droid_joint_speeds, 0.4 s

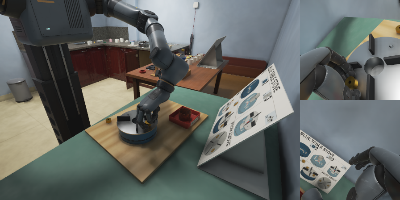R joints 111 35 -66 66 -103 90 -126, 598 69 558, 0 0 -100, 100 0 0, 96, tips 17 -13 122, 29 106 124, 6 107 125, -18 107 121. L joints 66 28 -76 67 112 -58 -73, 561 -14 84, 0 0 -100, 33 94 0, 25, tips 18 -27 123, 25 -68 124, 6 -67 124, -14 -43 57. Torso joints 779. Camera 823 -386 424, -50 73 -47, 83 56 -1

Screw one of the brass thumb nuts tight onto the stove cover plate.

[0.00, 0.00, 0.00, 0.01, 0.00, 0.00, 0.01, 0.00, 0.000, 0.000, 0.000, 0.000, 0.000, 0.000, 0.000, 0.000, 0.000, 0.000, 0.000, 0.000, 0.08, 0.30, -0.25, 0.53, -0.20, 0.58, 0.88, 0.71, -0.003, 0.004, 0.000, 0.000, -0.003, 0.001, 0.000, -0.004, 0.003, 0.000, 0.005, 0.017, 0.003]
